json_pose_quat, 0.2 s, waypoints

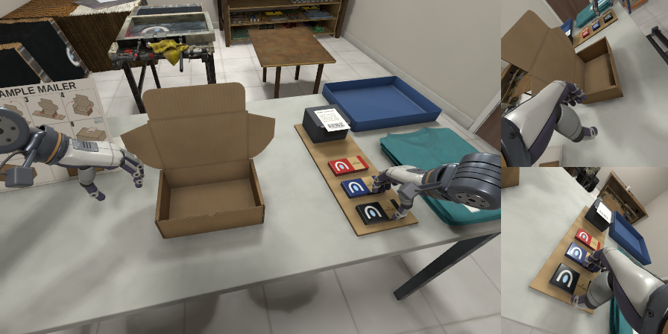R 409 -418 62, 1 0 -100, 100 -3 1, 67, tips 15 6 124, 21 88 126, 4 88 125, -13 89 122, -27 89 109. L 522 195 133, 0 0 -100, -34 94 0, 62, tips 15 -8 124, 21 -85 125, 4 -86 125, -13 -86 121, -28 -88 109. Base. Head -12 46. Camera 129 -17 553, 68 -14 -72, -21 -98 0
{"right": {"position": [0.409, -0.418, 0.062], "rotation": [0.004, 0.719, 0.695, 0.001], "gripper": 0.067, "thumb": [0.015, 0.006, 0.124], "index": [0.021, 0.088, 0.126], "middle": [0.004, 0.088, 0.125], "ring": [-0.013, 0.089, 0.122], "little": [-0.027, 0.089, 0.109]}, "left": {"position": [0.522, 0.195, 0.133], "rotation": [0.001, -0.170, 0.985, 0.000], "gripper": 0.062, "thumb": [0.015, -0.008, 0.124], "index": [0.021, -0.085, 0.125], "middle": [0.004, -0.086, 0.125], "ring": [-0.013, -0.086, 0.121], "little": [-0.028, -0.088, 0.109]}, "base": [0.000, 0.000, 0.000], "head": [-0.209, 0.803]}

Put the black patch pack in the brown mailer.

{"right": {"position": [0.410, -0.417, 0.045], "gripper": 0.063, "thumb": [0.015, 0.007, 0.124], "index": [0.021, 0.089, 0.126], "middle": [0.004, 0.087, 0.125], "ring": [-0.013, 0.086, 0.122], "little": [-0.027, 0.088, 0.109]}, "left": {"middle": [0.004, -0.085, 0.125], "ring": [-0.012, -0.086, 0.121], "little": [-0.028, -0.087, 0.109]}}
